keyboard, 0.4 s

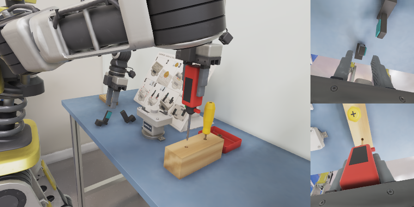R 110 158 550, 0 100 0, 61 0 -79, 42. L -165 318 826, -19 97 -14, 59 0 -80, 36. Base. Camera 1256, 2 35 94, 100 -6 0

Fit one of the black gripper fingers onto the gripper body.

R> f19 x10 L> a6 f32 s4
